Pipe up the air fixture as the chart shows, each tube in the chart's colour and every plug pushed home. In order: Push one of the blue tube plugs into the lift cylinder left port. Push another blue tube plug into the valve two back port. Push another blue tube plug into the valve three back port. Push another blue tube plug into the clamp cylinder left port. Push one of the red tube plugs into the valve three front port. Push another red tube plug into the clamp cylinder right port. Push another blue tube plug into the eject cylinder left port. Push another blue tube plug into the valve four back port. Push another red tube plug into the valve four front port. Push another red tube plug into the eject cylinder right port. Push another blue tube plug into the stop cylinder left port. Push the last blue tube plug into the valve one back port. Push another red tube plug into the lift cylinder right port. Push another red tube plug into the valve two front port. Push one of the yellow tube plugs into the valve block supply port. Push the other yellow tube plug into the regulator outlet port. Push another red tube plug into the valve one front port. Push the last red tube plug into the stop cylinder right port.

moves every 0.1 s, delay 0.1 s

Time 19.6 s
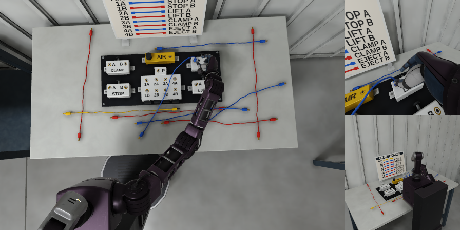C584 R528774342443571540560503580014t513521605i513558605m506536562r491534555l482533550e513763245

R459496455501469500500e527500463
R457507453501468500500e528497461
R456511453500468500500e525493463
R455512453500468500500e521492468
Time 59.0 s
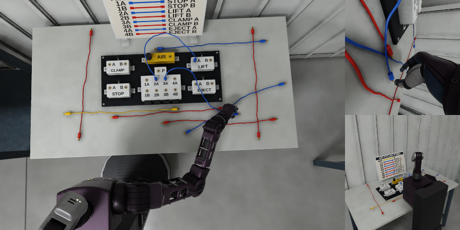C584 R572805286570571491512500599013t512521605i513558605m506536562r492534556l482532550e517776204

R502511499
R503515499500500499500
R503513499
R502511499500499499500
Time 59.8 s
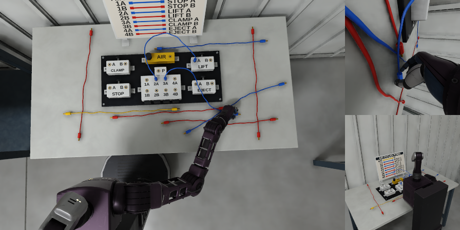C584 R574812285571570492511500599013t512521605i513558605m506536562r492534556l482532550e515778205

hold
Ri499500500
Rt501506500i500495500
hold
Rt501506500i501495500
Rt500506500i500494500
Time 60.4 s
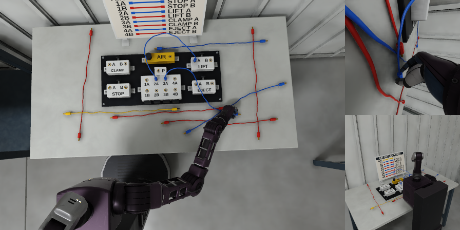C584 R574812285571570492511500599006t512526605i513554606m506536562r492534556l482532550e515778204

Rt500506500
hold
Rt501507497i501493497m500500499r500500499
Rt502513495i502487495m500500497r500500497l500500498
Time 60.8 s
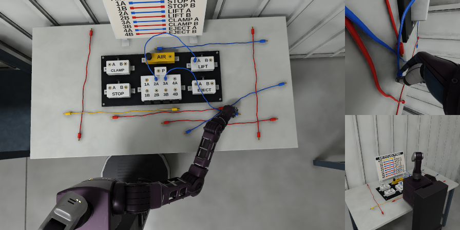C584 R574812285571570492511500599003t512529605i513552606m506537562r492534555l482532550e515778204

Rt502510496i502490496l501500498
Rt501508498i501492498m500500497l501500498
Rm500500497r500500498l501501498
Rr500500498
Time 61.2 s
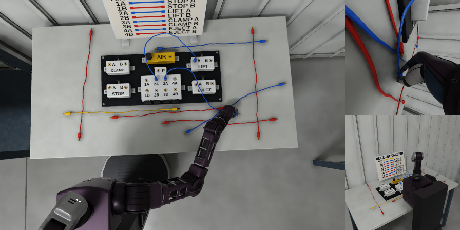C584 R574812285571570492511500599002t512529605i513551606m506537558r492534552l483533547e515778204

Rt501508497m500500497r500500498l500500498
hold
Rm500500498r500500498l500500498
R499498500t501510497i501490497m500501498
R496490501t501512496i502489496r500501498l500501499
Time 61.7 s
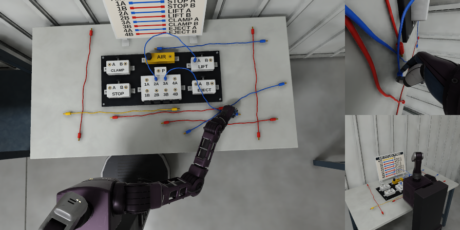C584 R574812285571570492511500599002t512529604i513551606m506537555r492534550l482533545e515778204

R493480503i502488496m500501498l500501499
R488470505501500501500
R484463506501500503500r500501499l500501499
R479455508500500508500
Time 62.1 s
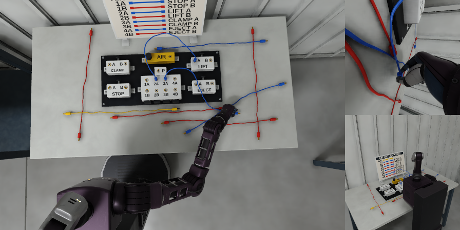C584 R571805286571570492511500599003t512529604i513551605m506538553r492535548l482534544e517776204

R473448511500499513500t502513496i502488496
R465447515500499516500t502516494i502485494r499501499l500501499
R457450518501498517500t503518493i503483493e522473519
R450458521501498517500t503520492i504480492e529461518
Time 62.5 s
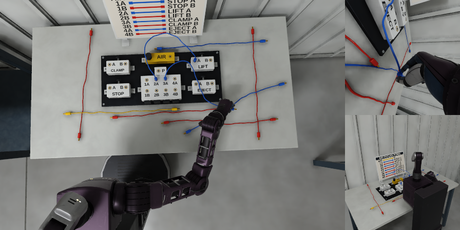C584 R560787291559581494510501599002t512529604i513551605m506538553r491536547l482535543e523770210

R446466522501498518500t503522490i504478490e535448516
R443473523500499518500t504525489i505476489e530446519
R441476523500499518500e523448524
R441478523501499518500t503524489e513457527
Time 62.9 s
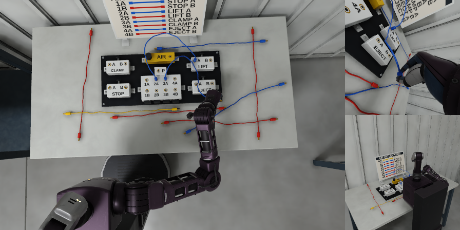C584 R539775300540592496508502600002t512530604i513550605m506538553r491536547l482535542e534751217

R441478523501499519500e506466529
R441479523501499519500e500474532
R441480524501499519500e495480534
R440486524501498518500e491487533
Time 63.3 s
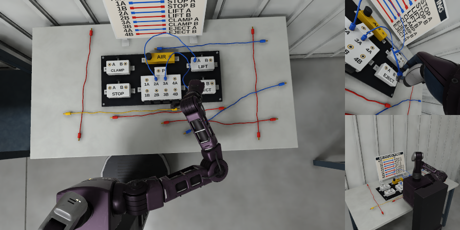C584 R517767308518598497506502600002t512530604i513551605m506538553r491536547l482535542e535740229

R439491525501498518500e488490533
R438496525501498518500e487491531
R437498526502499519500e485489532
R437499525502499519500e484490530
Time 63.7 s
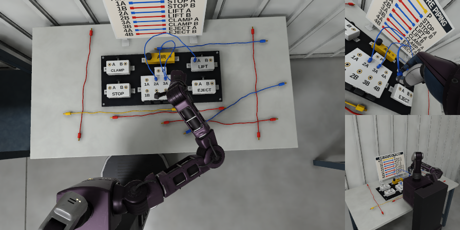C584 R493764318496600498503503600002t512530604i513551605m506538553r491536547l482535542e529737242

R438499525502499518500e480497530
R437499525501498518500e475507530
R437500525501498518500e470514530
R437503525501499518500e468516528
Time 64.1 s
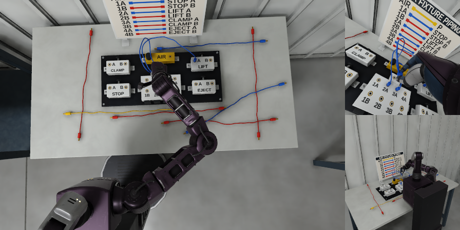C584 R469764327473596498501502600002t512530604i513551605m506538553r491536547l482535542e520738254

R438507525502499517500e465521524
R439512524502499517500e462524522
R440518524502499518500
R442524523502499518500
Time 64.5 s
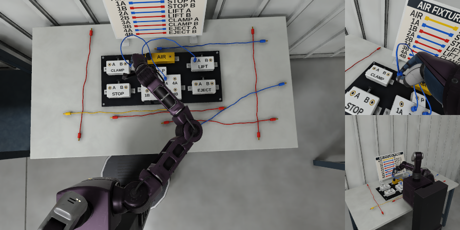C584 R446767337452588499498501600002t512530604i513551605m506538553r491536547l482535542e506746263

R444529522502499517500
R450531519502499515500
R458532516501500513500
R470531511501500509500
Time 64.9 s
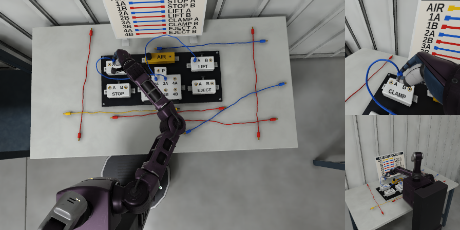C584 R425777345435576498496499600001t512530604i513551605m506538553r491536547l482535542e491755267

R480531507
R490528504
R495524501
R499515500t504520492i504478490
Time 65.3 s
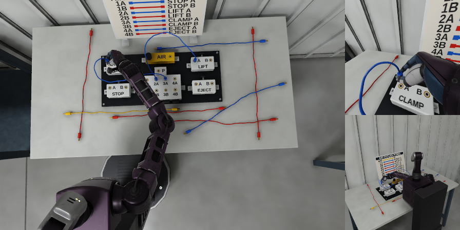C584 R418788348431572499496498600001t512530604i513551605m506538553r491536547l482535542e483759267

Rt503513496i503485494
Rt503510497i502488496
hold
Ri501489496
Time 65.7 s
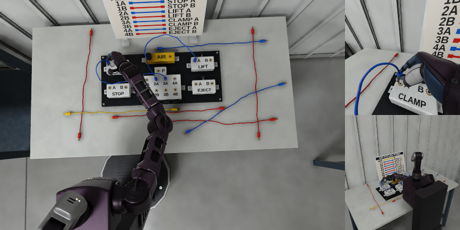C584 R418791348431572499496498600003t512529605i514550605m506538553r491536547l482535542e483760267

Rt502512496
R499499499
hold
R499499498
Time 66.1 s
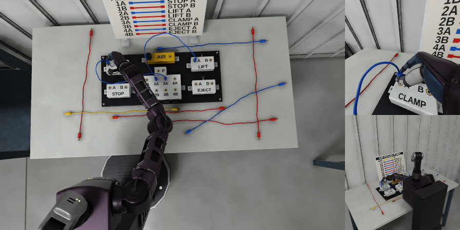C584 R418791348431572499497498600003t513529604i513551605m506538553r491536547l482535542e483760267

hold
hold
R499499499
hold
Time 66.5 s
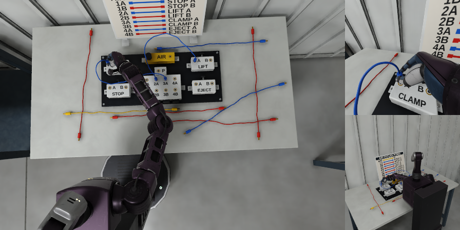C584 R418791348431572499497498600003t513529604i513551605m506538553r491536547l482535542e483760267

hold
R499501499499500502500
R499503499499500504500
R499504499
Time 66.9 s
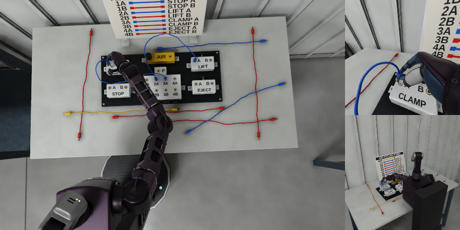C584 R418791348429571498497499600003t513529604i513551605m506538553r491536547l482535542e483760266

R499504499
R499505499
R499506499
hold
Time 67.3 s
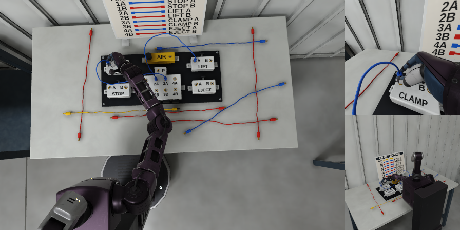C584 R418793348428569498497499600003t513529604i513551605m506538553r491536547l482535542e482761266

hold
hold
R499503499
R499505499t502513496i502487495
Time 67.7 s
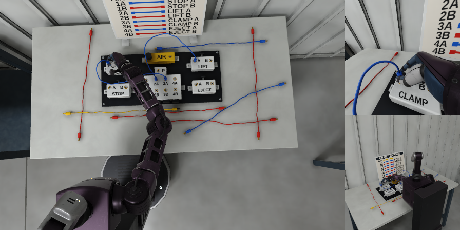C584 R418794348428569498497499600003t513529604i513551605m506538553r491536547l482535542e482761266

R499506499t501515495i502485494
R499506499499500500500t501518493i503483493
R499506499t501520492i504481492
R499505499t502523490i504479490
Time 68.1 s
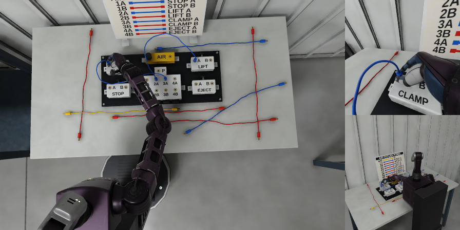C584 R418795348428569498497499600002t514529604i513550605m506538553r491536547l482535542e481761266

R499505499t502525489i505477489
R498506498
R498508498t501524490
R499509498
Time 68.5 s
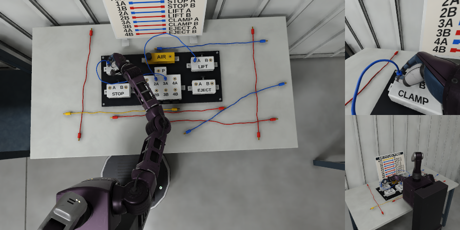C584 R418796348428569498497499600002t515530604i513550605m506538553r491536547l482535542e481762266

R499510498
R499511498
R499513498t499524490i505476489
R499514498
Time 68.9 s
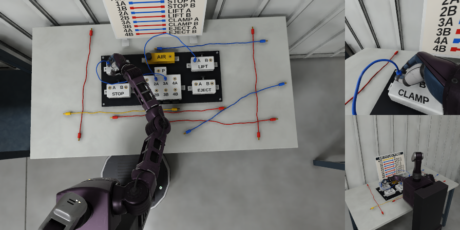C584 R418797348427569499497498600002t516530604i513550605m506538553r491536547l482535542e480762266

R498514498
R498512498
R498512498t497523489i505476488
hold
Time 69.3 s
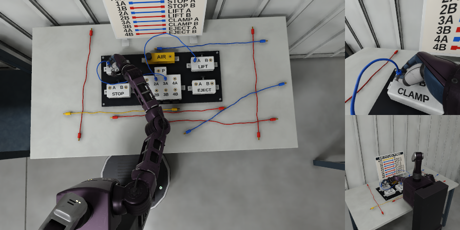C584 R418798348427568499497498600001t516530604i513550605m506538553r491536547l482535542e480763265

Rt499524489i504477489
hold
hold
R498506499
R497502499
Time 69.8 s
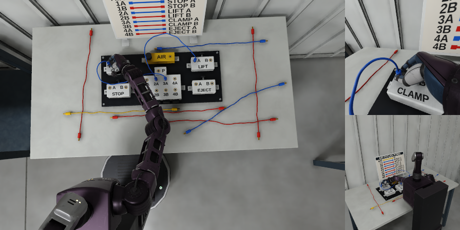C584 R419798348427569499497498600002t518530604i515550605m506538553r491536547l482535542e480763265

R497500500
R497498500t498519492i501482492
Rt500507498i500494498
Rt502499500i502501500
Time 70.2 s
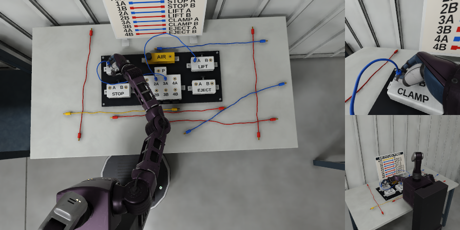C584 R418798348428569498497500600002t516529604i513550605m506538553r491536547l482535542e480762266

Rt502497500i502503500
Rt501496500i501505500
Rt498493500i500507500m500499504r500498502l500499503
Rt497494500i499504500m500500505r501498503l500499502
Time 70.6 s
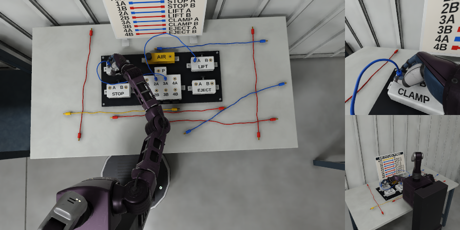C584 R418798348428569498497500600008t517525605i515554605m506538553r491536547l482535543e480762266

R500499499t496497500i498502500m499500505r500499506l501498505
Rm499500505r500499505l500499502
Rr500499503l501498503
Rt499500500m500499503r500500502l501499502
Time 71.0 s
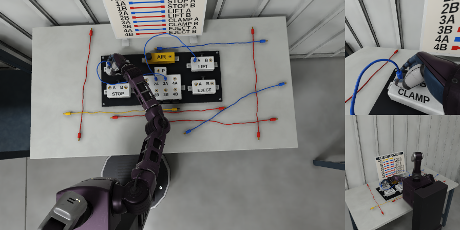C584 R418798348428569498497500600014t513521605i513558605m505537560r491534553l482533547e480762266

Rr500500502l501500503
Rl500500501
Rm500500501l500500501
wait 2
R505491499
R511481499e516492501
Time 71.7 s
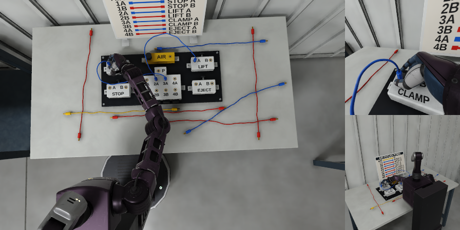C584 R419797348428569498497500600014t513521605i513558605m505536562r492533555l482532550e481762266

R515467500
R514457499
R513445498
R514438497500500499500
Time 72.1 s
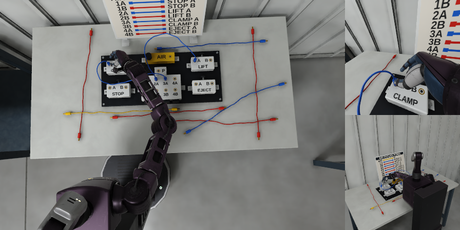C584 R424782348428569498497500600014t513521605i513558605m505536562r492534555l482532550e489756266

R523439491501499493500
R533448485501499486500
R547464478501499480500
R555481473501499479500e544475484
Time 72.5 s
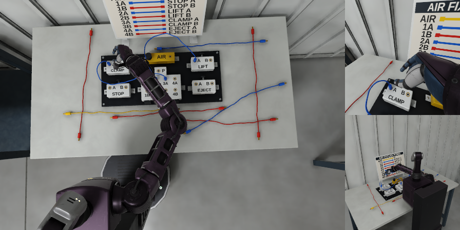C584 R437763344439579499497499600014t513521605i513558605m505536562r492534555l482532550e501746266

R560493470501499479500
R562497470501499479500
R562499470501499479500
R561499470501498478500
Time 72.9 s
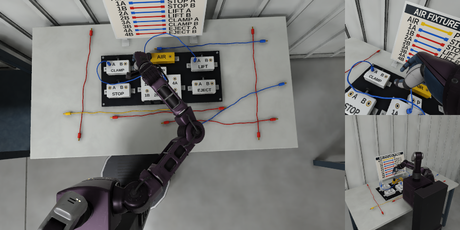C584 R461761333463593501496498600014t513521605i513558605m505536562r492534555l482532550e517739257

R561499470501498478500
R562499470501499478500
R562500470500499479500
R561501470500499479500
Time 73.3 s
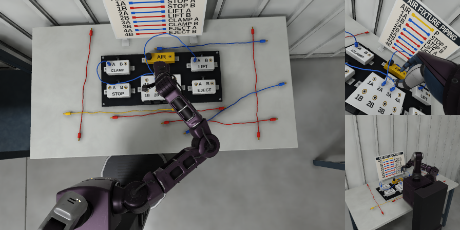C584 R485761322489599502494497600014t513521605i513558605m505536562r492534555l482532550e529733244

R561503470501499479500
R561505471501499478500
R560511471501499478500
R558517472501499479500
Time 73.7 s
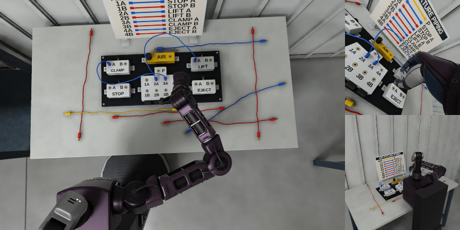C584 R510763311517598504492498600014t513521605i513558605m505536562r492534555l482532550e538727228

R555525473501499479500
R555530474501500479500
R553534474501500479500
R552537475501500479500
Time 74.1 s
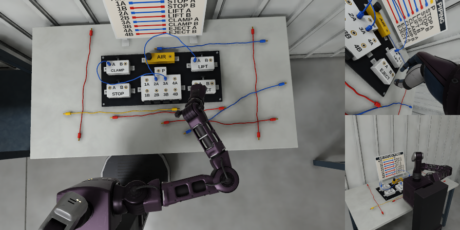C584 R532774301543590505491499600014t513521605i513558605m505536562r492534555l482532550e541721215

R548542477501499479500
R542548480501499480500
R533553486501499483500
R524555491501500488500
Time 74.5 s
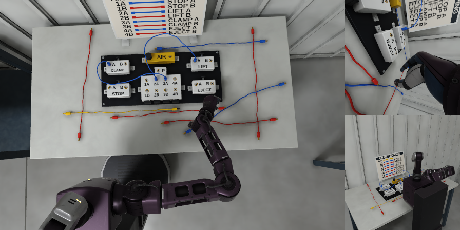C584 R550791293564576507490500599014t513521605i513558605m505536562r492534555l482532550e542722212

R514546496501500493500
R507533499
R502517500
R500506500
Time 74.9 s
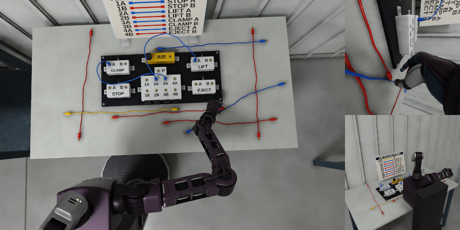C584 R554805292569572507490500599014t513521605i513558605m505536562r492534555l482532550e541729215

hold
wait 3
R499499501
R499499502
hold
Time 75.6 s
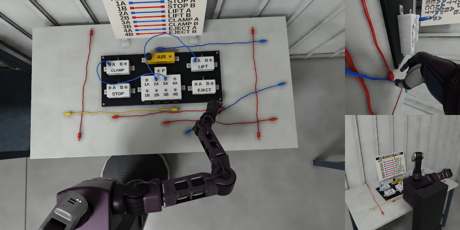C584 R554805292569572507490500599014t513521605i513558605m505536562r492534555l482532550e541730215

hold
hold
R501506501500500499500
R502511502500499498500
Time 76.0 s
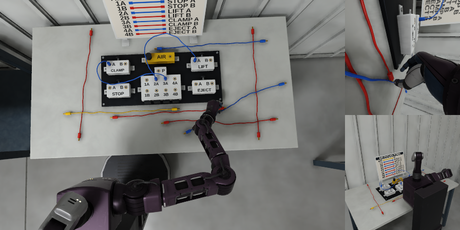C584 R554805293569572507490500599014t513521605i513558605m505536562r492534555l482532550e540730216

R503515502500499497500
R502514502
R501513501e497508508
R501510501
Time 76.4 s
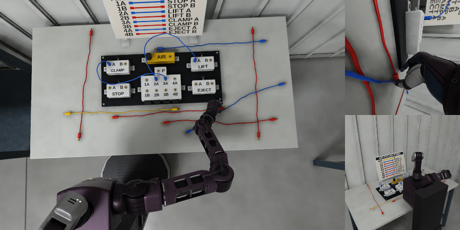C584 R556811293571570508489500599014t513521605i513558605m505536562r492534555l482532550e539734218

hold
R500502500
hold
hold
